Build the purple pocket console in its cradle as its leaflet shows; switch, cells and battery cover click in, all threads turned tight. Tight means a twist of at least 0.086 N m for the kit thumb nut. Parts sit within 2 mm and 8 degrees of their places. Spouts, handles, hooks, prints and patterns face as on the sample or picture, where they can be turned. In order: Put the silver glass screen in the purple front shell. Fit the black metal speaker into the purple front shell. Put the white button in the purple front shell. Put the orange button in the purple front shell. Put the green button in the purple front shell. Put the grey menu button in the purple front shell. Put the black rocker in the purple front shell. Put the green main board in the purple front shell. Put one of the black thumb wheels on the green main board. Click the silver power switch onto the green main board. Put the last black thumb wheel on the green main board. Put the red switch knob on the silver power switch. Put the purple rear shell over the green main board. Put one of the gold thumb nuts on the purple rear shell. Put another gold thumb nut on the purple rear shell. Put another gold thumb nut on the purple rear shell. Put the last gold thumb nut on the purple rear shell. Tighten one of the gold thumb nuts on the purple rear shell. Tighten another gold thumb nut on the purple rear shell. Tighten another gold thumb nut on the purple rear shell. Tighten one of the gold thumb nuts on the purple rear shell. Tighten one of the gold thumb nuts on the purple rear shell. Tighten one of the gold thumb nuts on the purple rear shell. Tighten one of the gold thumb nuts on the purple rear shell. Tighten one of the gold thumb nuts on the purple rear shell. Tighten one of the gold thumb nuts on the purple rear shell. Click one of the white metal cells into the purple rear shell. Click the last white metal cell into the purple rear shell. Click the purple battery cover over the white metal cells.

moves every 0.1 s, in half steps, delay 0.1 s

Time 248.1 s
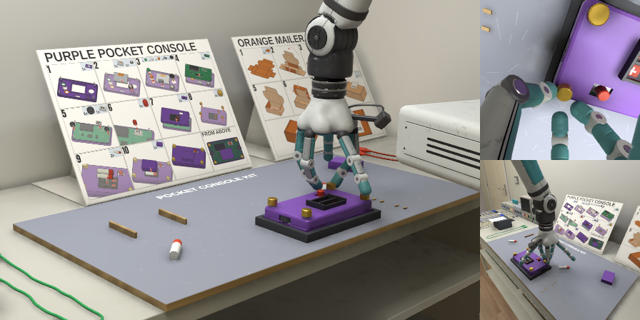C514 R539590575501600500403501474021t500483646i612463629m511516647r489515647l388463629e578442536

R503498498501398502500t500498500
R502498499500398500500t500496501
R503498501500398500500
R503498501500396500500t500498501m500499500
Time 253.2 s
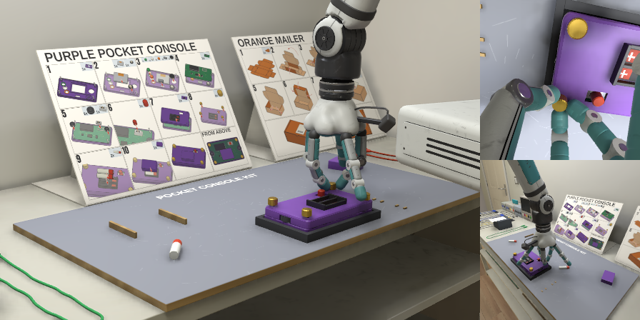C514 R542590573500600500400500510012t500486646i607465634m509511646r491511646l393465635e580441535

R504498500501602502500i499500500r502498499
R502498499501602502500
R502498499500602500500
R502498499498602501500i496501503m498499500
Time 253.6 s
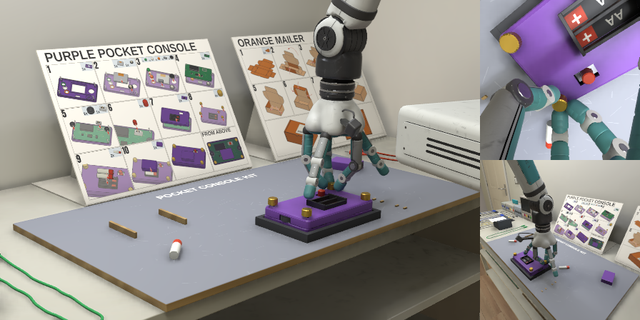C514 R542590573500600501435500576012t500486646i606466635m509511646r492512647l393465635e580441534

R502498499498604501500
R503498501500604500500
R503498501500602500500
R502498499500602500500
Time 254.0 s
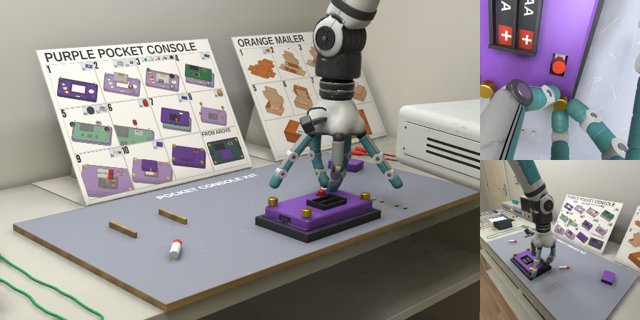C514 R542590573500600500507500600012t500486646i602467638m509511647r492512647l393465635e580441535

R503498498500602500500
R503498498500602500500
R503498498501604502500
R502498499501604502500
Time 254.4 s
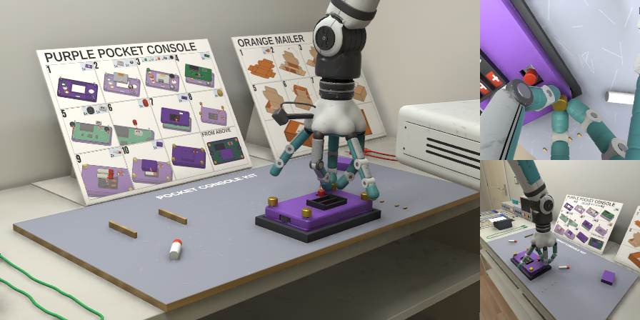C514 R542590573500600500574500567012t500486646i602467638m509511647r492512647l393465635e580441535

R502498499500602500500
R502498499500602500500t500502499m497498498r502497498
R502498499500602500500
R502498499500604500500
